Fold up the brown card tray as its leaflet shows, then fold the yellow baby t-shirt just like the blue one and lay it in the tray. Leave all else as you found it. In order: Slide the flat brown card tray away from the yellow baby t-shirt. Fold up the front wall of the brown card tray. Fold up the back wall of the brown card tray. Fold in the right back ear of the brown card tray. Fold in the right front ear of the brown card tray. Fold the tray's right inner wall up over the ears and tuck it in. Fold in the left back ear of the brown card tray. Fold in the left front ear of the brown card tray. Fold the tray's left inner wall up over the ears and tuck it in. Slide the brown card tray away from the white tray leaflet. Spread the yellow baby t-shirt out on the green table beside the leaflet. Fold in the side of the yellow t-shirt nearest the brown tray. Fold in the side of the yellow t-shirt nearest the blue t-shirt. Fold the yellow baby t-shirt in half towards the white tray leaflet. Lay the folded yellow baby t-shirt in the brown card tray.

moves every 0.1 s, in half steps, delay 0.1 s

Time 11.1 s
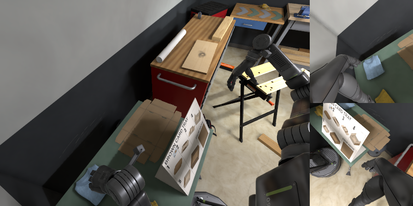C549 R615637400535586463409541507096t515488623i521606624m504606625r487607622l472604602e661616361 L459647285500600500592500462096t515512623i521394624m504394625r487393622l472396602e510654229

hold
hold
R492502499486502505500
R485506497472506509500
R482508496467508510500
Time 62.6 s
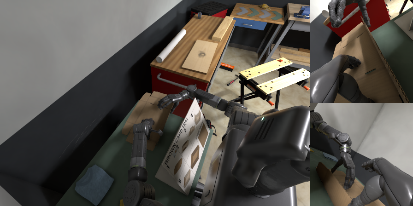C549 R512695406439567457436427476096t517487623i521606624m504606625r487607622l472604602e610670384 L487717377500600503478503403096t516511622i521395624m504393625r488394622l472395602e482662276

R461506516e464504513
R467510511t496502500 Lm500504502
R474514510
R475516508t495502501
R477518507
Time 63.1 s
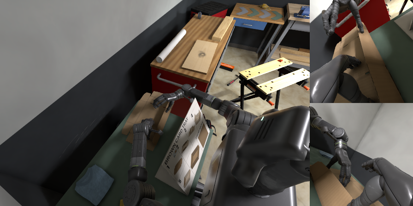C549 R505698409440567457436427476096t518487623i521606624m504606625r487607622l472604602e602671386 L487717377500600503478503403096t516511622i521395624m504393625r488394622l472395602e482662276

R480518507t494502500
R484518506
R487520503t492501500
Rt489501500
R492516499t487501500
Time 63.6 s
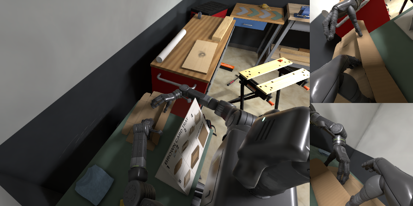C549 R503700410440568458435428476096t521488623i521606624m504606625r487607622l472604602e598672387 L488717377500600503478503403096t516511622i521395624m503393625r488394622l472395602e482662276

Rt486500499 Lm501505502
Rt485500499
Rt483500499
Rt482500498
hold
Rt481501498
